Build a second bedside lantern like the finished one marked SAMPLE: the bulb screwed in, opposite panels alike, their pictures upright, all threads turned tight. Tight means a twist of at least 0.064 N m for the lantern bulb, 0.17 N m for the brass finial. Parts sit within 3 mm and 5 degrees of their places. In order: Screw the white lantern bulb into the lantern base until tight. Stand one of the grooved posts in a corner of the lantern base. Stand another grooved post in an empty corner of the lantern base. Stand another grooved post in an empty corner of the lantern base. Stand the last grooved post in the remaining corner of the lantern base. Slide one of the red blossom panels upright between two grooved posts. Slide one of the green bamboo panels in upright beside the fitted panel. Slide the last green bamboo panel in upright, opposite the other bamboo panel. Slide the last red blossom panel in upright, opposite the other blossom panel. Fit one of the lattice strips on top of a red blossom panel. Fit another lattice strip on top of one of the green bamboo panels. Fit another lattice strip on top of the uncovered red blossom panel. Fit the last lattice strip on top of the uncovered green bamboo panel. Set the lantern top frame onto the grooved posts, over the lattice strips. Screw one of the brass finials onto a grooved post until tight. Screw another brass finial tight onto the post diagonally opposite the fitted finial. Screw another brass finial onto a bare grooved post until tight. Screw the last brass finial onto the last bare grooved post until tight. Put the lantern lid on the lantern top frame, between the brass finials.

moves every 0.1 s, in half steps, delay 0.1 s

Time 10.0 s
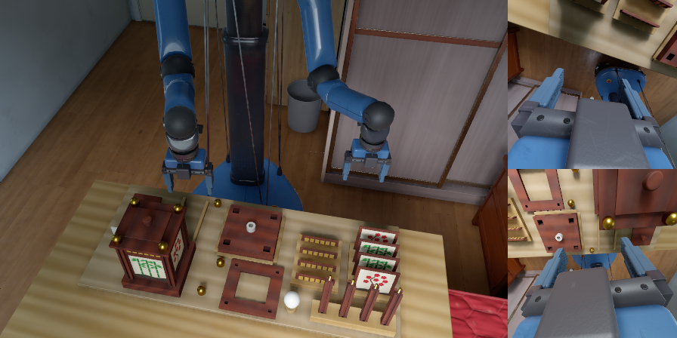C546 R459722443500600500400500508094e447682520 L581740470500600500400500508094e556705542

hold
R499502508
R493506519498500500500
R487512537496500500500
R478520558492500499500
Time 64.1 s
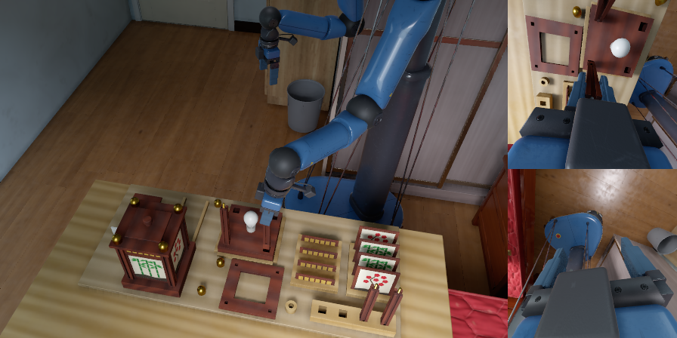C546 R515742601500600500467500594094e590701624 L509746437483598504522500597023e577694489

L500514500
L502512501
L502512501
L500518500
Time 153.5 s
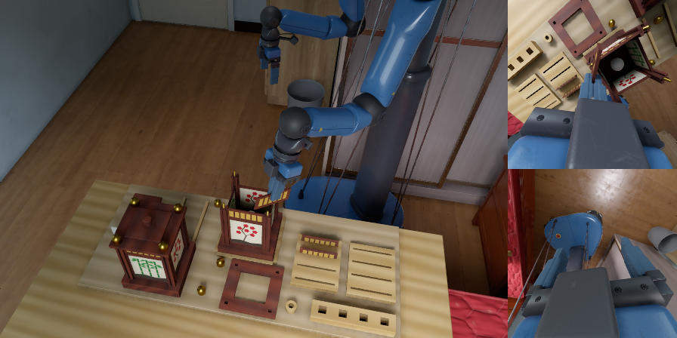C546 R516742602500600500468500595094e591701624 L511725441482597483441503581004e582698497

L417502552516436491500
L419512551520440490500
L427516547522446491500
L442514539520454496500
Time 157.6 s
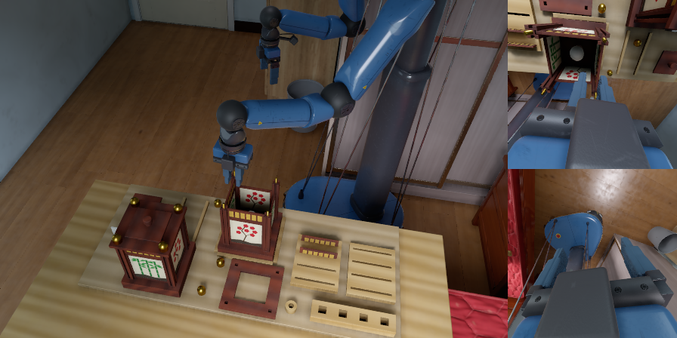C546 R516742602500600500468500595094e591701624 L488729456498600498406499534022e559687492

L583524467492558504500
L588534467494562506500
L586542466494562506500
L581548466494560506500
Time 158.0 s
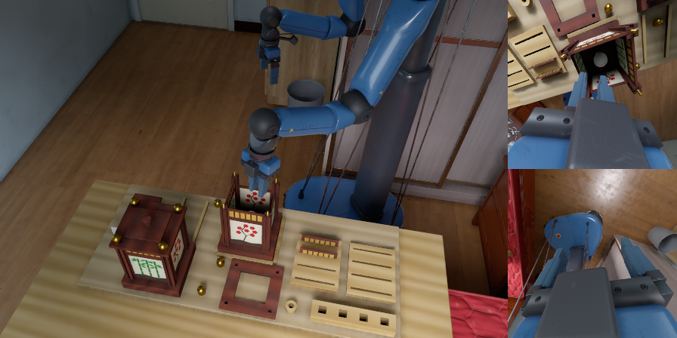C546 R516742602500600500468500595094e591701624 L506733449493600494429499571022e574695495

L578554470494558506500
L575558473496554507500
L572562474497552508500
L572566476497552508500
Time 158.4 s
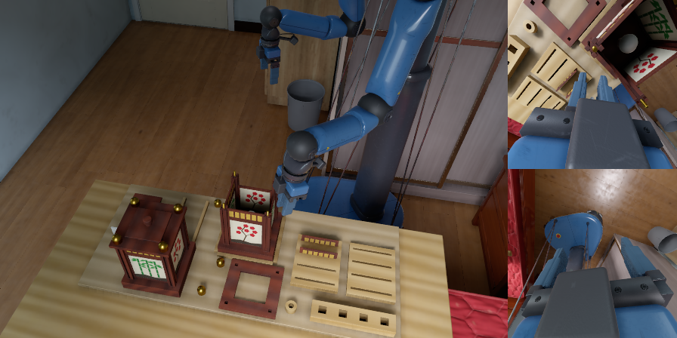C546 R516742602500600500468500595094e591701624 L524745442485599495467499594022e589700500

L570566475497552508500
L565562478497548508500
L557556481500542506500
L543554485501530504500
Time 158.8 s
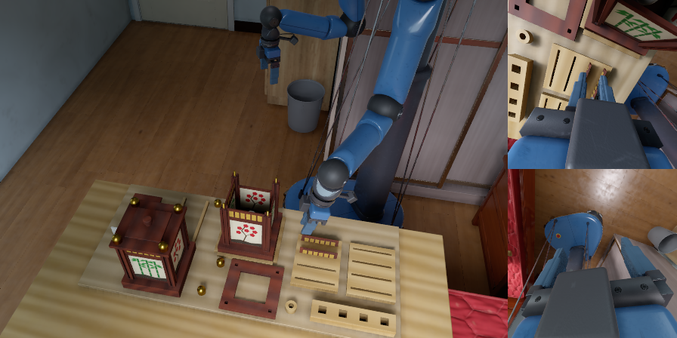C546 R516742602500600500468500595094e591701624 L539760437478597501505500600022e596702502

L524556491499518502500
L510552497
L504536499498502499500
L502520501
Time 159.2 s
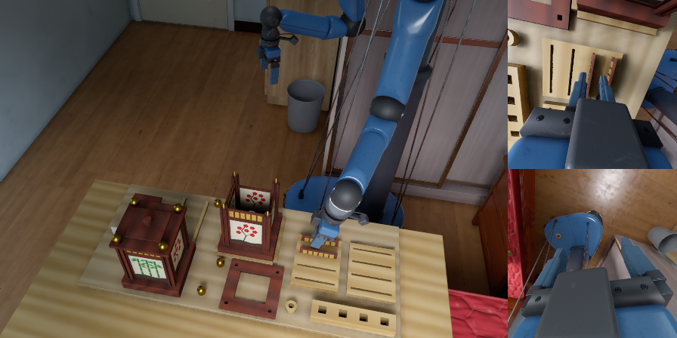C546 R516742602500600500468500595094e591701624 L545772434476597506521499598022e597701501

hold
L500500500
hold
hold
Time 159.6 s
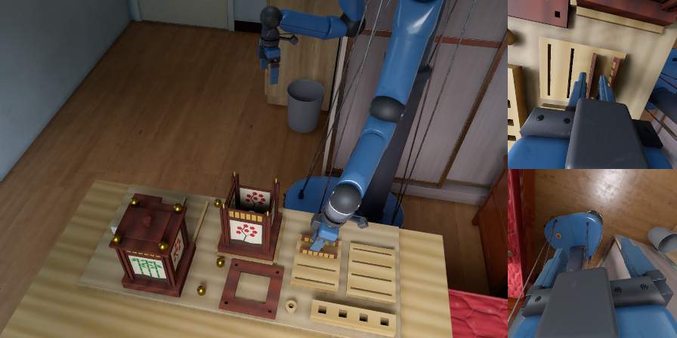C546 R516742602500600500468500595094e591701624 L546775434476597505521500598022e597701500

L500510500
L501522498
L501534498
L501540498
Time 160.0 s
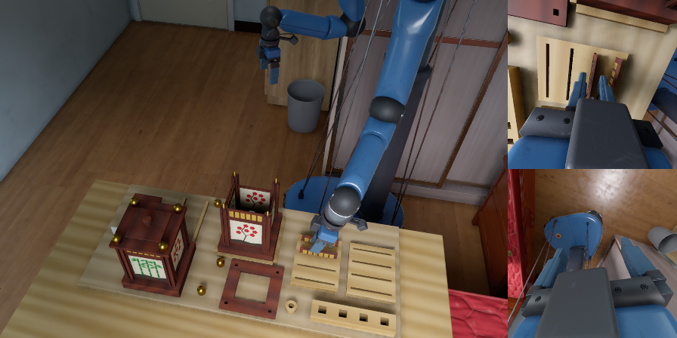C546 R516742602500600500468500595094e591701624 L546778434476597505521500598022e596701500

L500534500
L500524500
hold
L502502501
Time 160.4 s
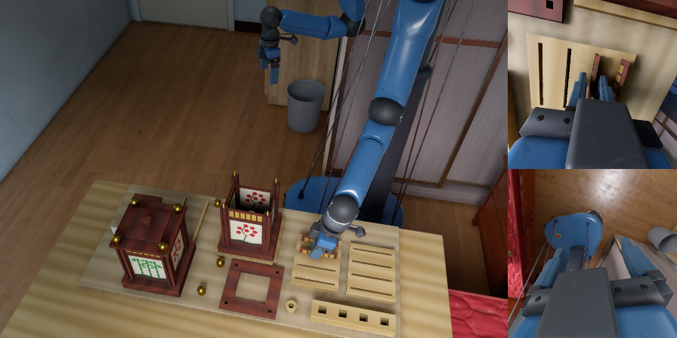C546 R516742602500600500468500595094e591701624 L546785434476597505521500598022e595701497

hold
L499500502500500500478
hold
L500500500
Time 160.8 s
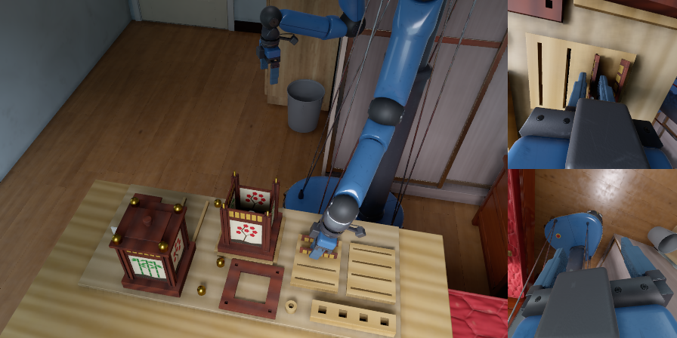C546 R516742602500600500468500595094e591701624 L546785434476597505521500598022e595701498

hold
hold
hold
L500498500
L500488500
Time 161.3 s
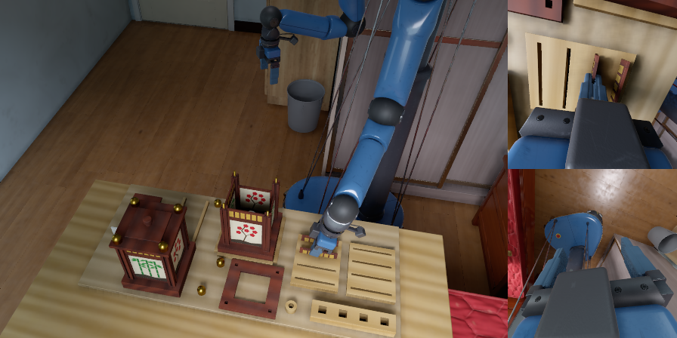C546 R516742602500600500468500595094e591701624 L546785434476597505521500598004e595701497

L500472500
L497446501
L494424504
L485410514
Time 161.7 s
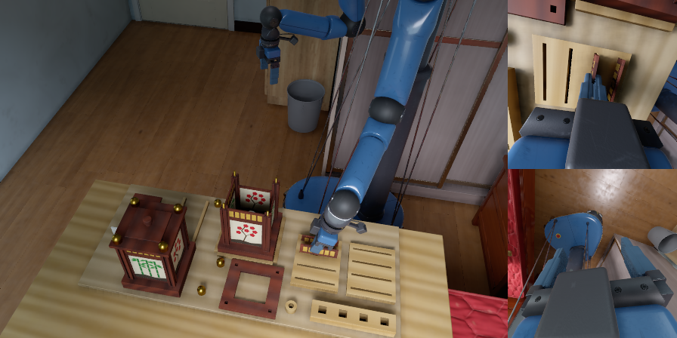C546 R516742602500600500468500595094e591701624 L545778434476597505521500598004e596701500

L471404522
L457408532
L448416541
L442422546
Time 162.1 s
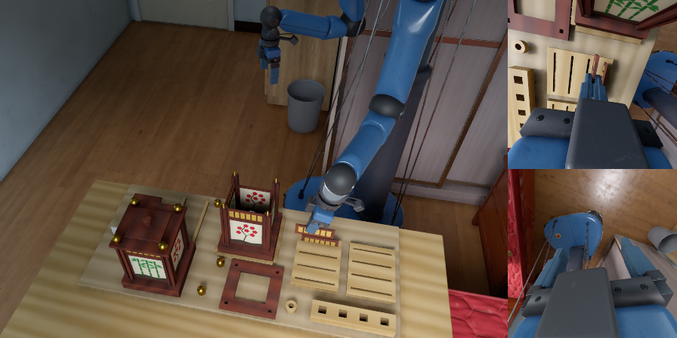C546 R516742602500600500468500595094e591701624 L539758439476597504521501598004e597702503

L438424546
L434428549502502501500
L431434553
L428442556
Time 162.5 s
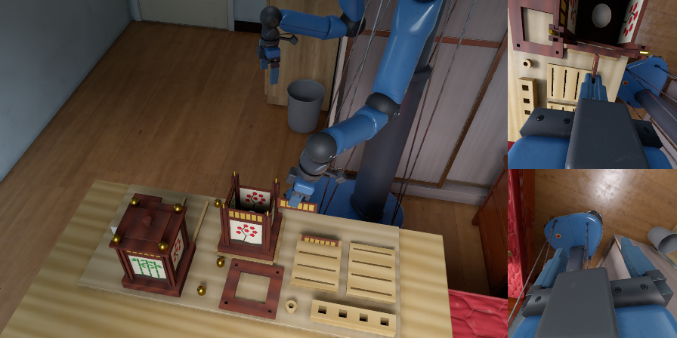C546 R516742602500600500468500595094e591701624 L526741449476597505521500598004e593701503

L425450559
L420456559
L423464558
L437478548
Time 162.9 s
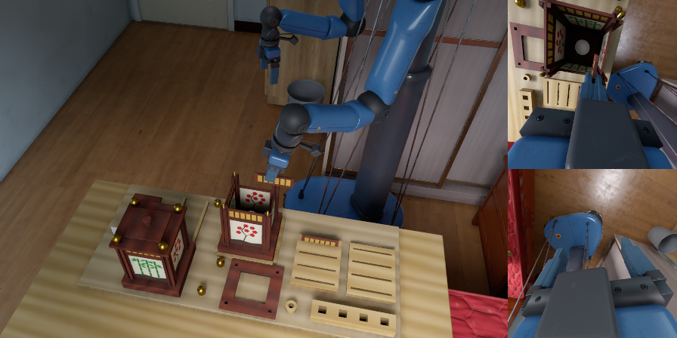C546 R516742602500600500468500595094e591701624 L509729462476597505521500598004e585700502

L456490536
L475506519
L491518508
L499514504
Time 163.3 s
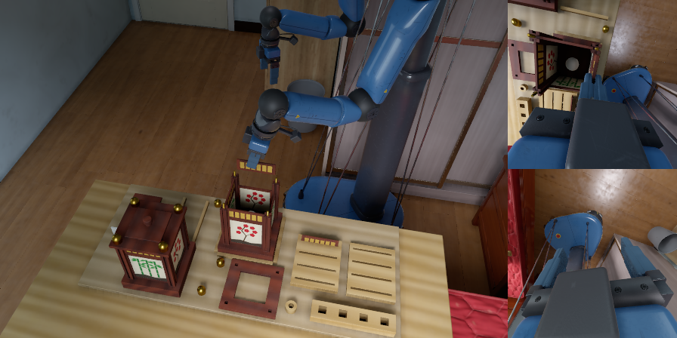C546 R515742602500600500468500595094e591701624 L499727470477597505521500598004e579698502

hold
hold
hold
L499508497500502500500
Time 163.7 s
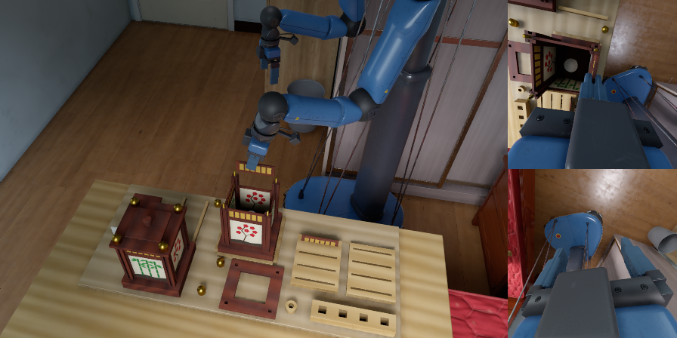C546 R516742602500600500468500595094e591701624 L499729471476597505522500598004e580698503

L499518497
L500522500
L502522501
L500520500
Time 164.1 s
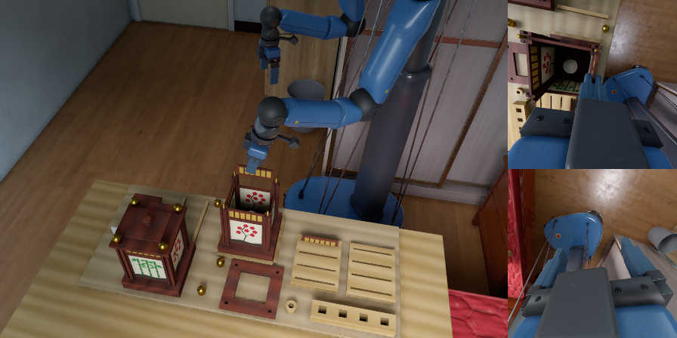C546 R516742602500600500468500595094e591701624 L498733470476597506522500597004e580699503

L500520500
L500524500
L500528500
L500532500
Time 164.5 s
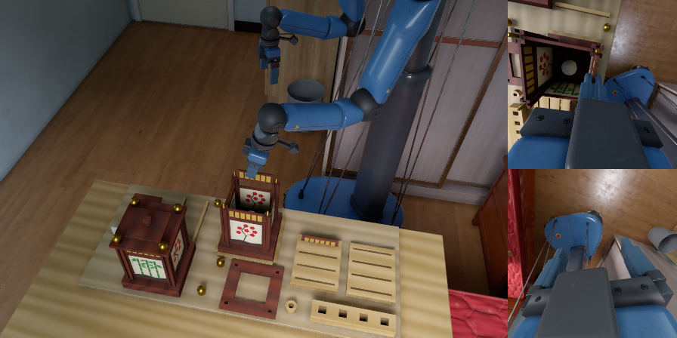C546 R516742602500600500468500595094e591701624 L498738470476597506522500597004e581699503

L502532501
L502526501
L500518500
hold
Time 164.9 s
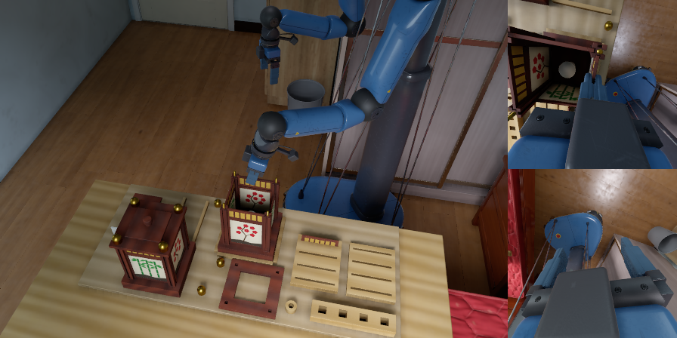C546 R516742602500600500468500595094e591701624 L498745470476597506522500597004e582699504

L500502500
hold
hold
L500502500500500500518
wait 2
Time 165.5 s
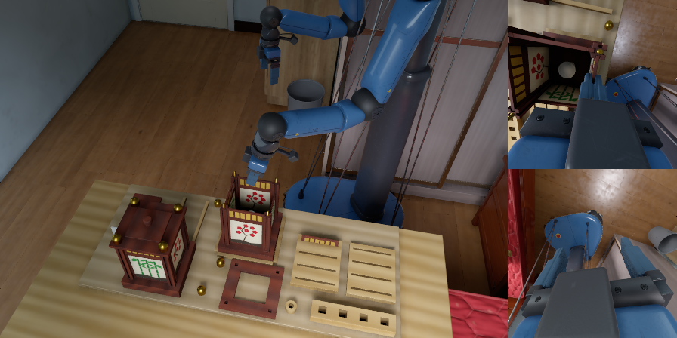C546 R516742602500600500468500595094e591701624 L498745470476597505522500597004e583699504

hold
hold
hold
L500492500
L500482500
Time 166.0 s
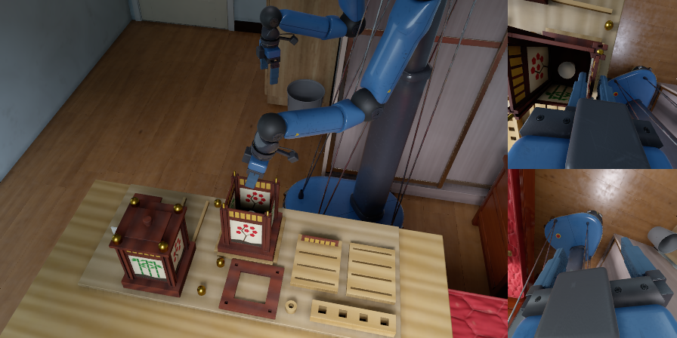C546 R516742602500600500468500595094e591701624 L498746470476597506522500597022e583699504

L503468497
L511454493
L528450486
L553458474
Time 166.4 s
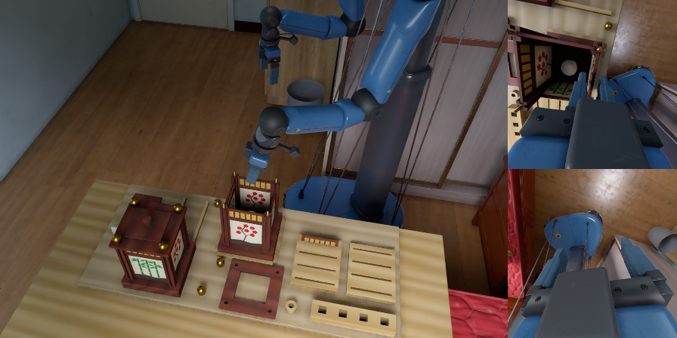C546 R516742602500600500468500595094e591701624 L499739470476597505522500597022e582699504

L574470464
L584480457
L588500454
L584524457
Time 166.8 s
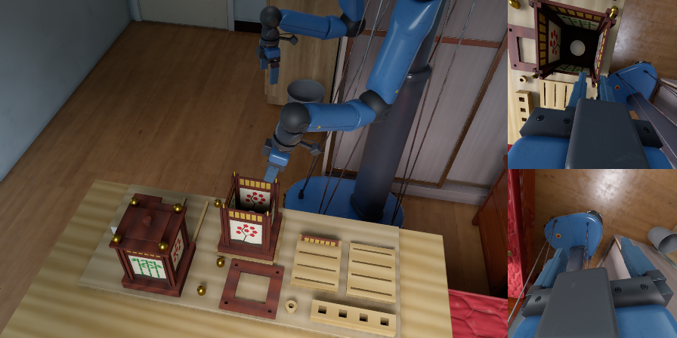C546 R516742602500600500468500595094e591701624 L514731462476597505522500597022e589701504

L577548461501498498500
L567568466
L559580469
L556584473
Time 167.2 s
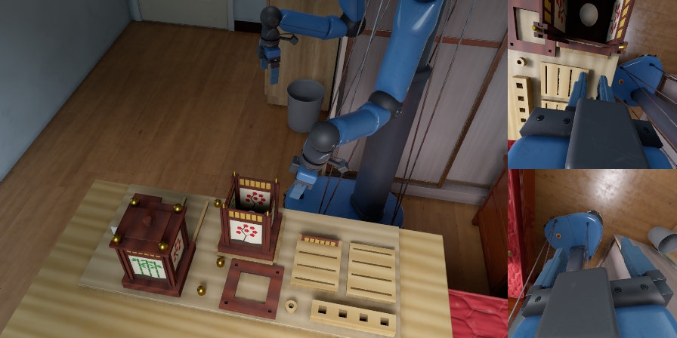C546 R516742602500600500468500595094e591701624 L531741453476597506522499598022e598702508

L556584473
L554582472
L546580478498498499500
L530576487
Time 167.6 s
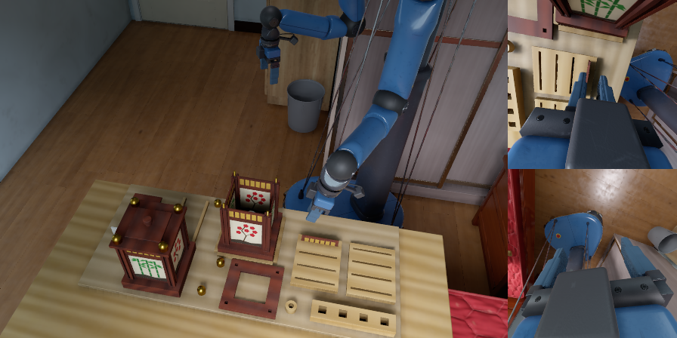C546 R516742602500600500468500595094e591701624 L544760447476597506522499598022e601703510

L515562494
L505542498
L501522498
L500508500
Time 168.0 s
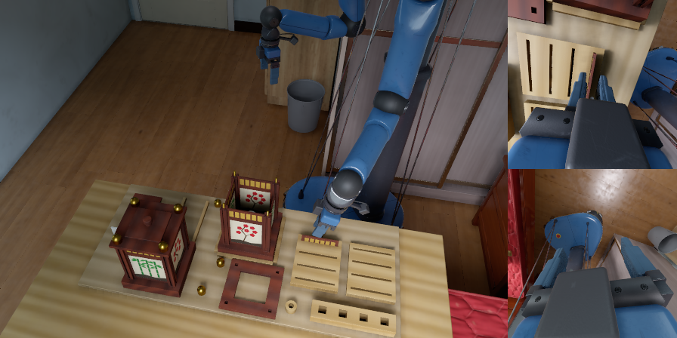C546 R516742602500600500468500595094e591701624 L548773445476597506521499598022e602703510

hold
hold
hold
L500510500
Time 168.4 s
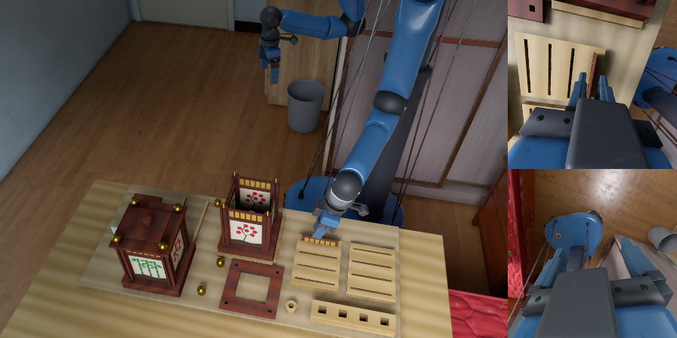C546 R516742602500600500468500595094e591701624 L548775445476597505521500598022e602703510

L500522500
L500534500
L500540500
L500534500
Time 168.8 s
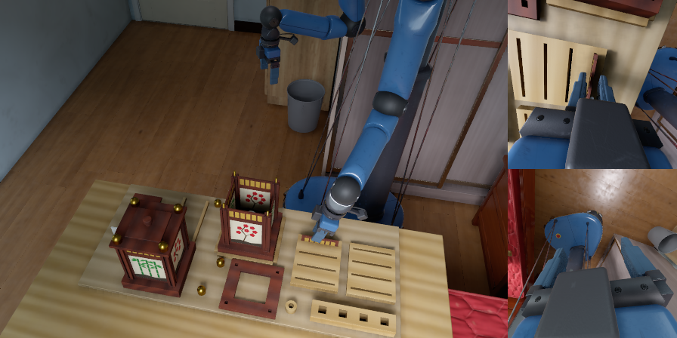C546 R516742602500600500468500595094e591701624 L548781445477597505521500598022e601703509

L500524500499500502478
L500512500
hold
hold
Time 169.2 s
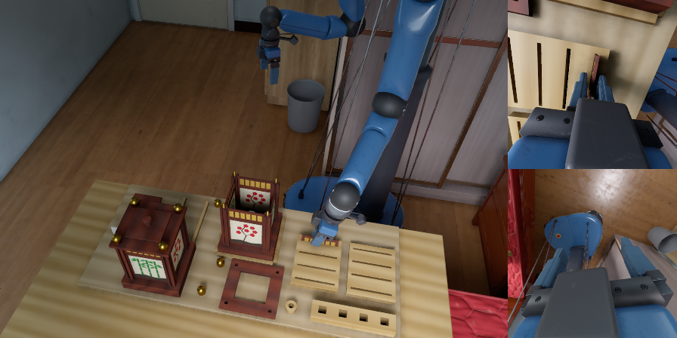C546 R516742602500600500468500595094e591701624 L548785445476597505521500598012e600703508

hold
hold
L500498500
L502488501
L502476501
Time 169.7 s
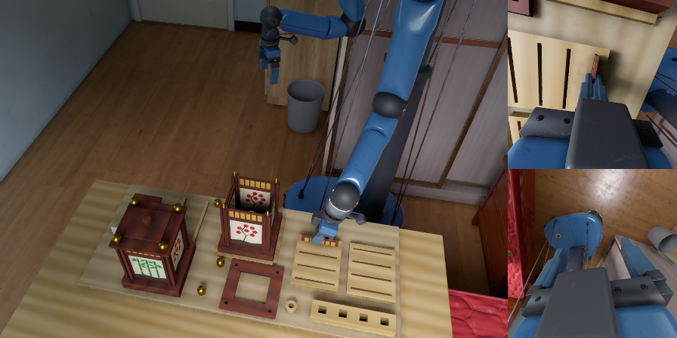C546 R516742602500600500468500595094e591701624 L548785445476597505521500598004e600703508

L500454500
L496432499500496500500
L489416501501488498500
L482406502501478498500
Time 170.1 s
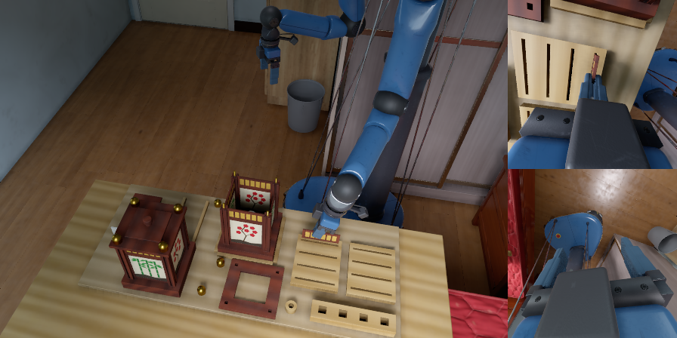C546 R516742602500600500468500595094e591701624 L548775445475597504520501598004e602703510

L468406502500462500500
L457410502502448501500
L450412504502440501500
L446412503500436500500
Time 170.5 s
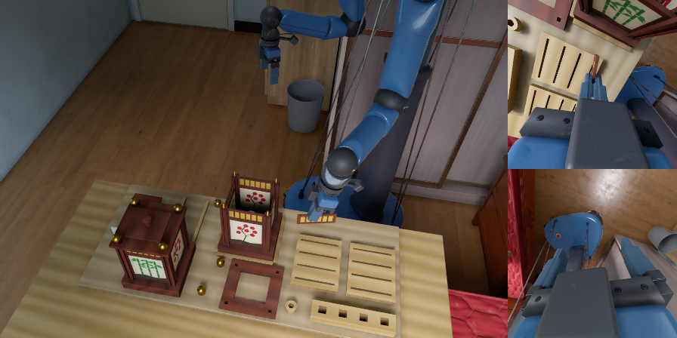C546 R516742602500600500468500595094e591701624 L541754446476597498492500600004e602703512

L442418503500428500500
L437426504502422501500
L435436503502418501500
L437448506500418500500
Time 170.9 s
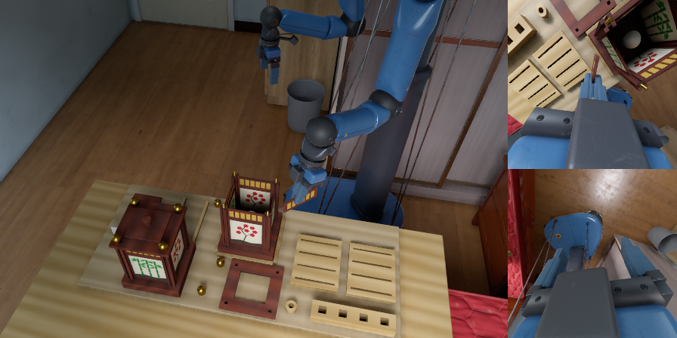C546 R516742602500600500468500595094e591701624 L529736446481597485441500581004e596702507

L445462507500428500500
L454472505499440502500
L467484504501454503500
L478498503502468501500
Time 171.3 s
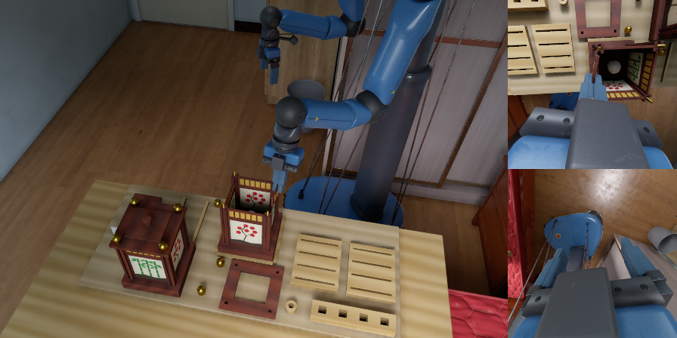C546 R515742602500600500468500595094e591701624 L516727448491597477407500538004e584699502

L489510501500482500500
L496518501
L499514502
L500504500
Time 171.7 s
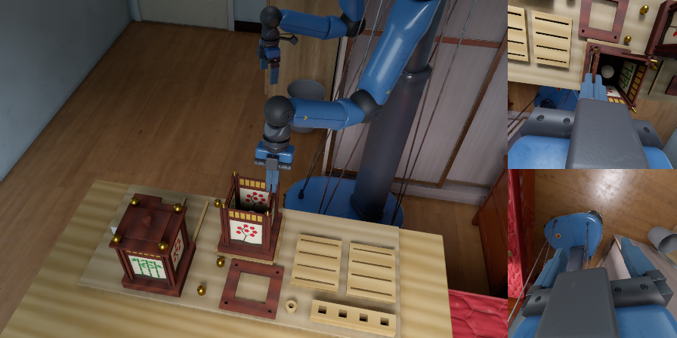C546 R516742602500600500468500595094e591701624 L513729448495597476403500522004e580698501

hold
hold
L500508500500498500500
L500518500
L499522502
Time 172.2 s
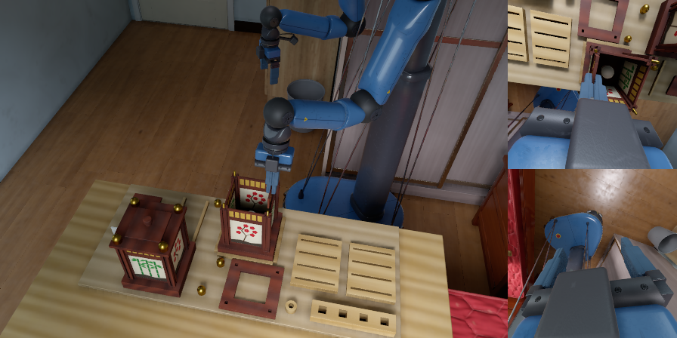C546 R516742602500600500468500595094e591701624 L513730448495597476402500522004e581698501

L499522502
L500520500
L500520500
L502524501
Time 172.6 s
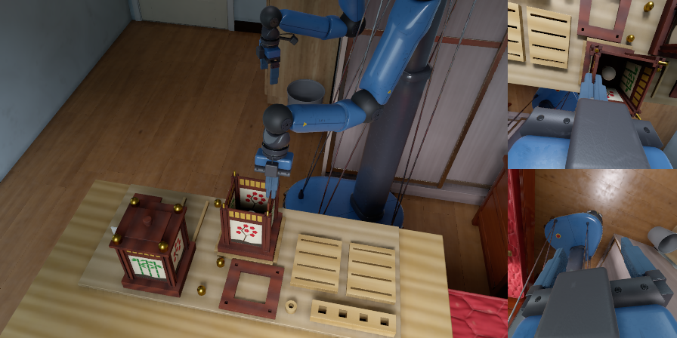C546 R516742602500600500468500595094e591701624 L512735448495597476402500522004e582699502

L502530501
L500532500
L500532500
L500526500
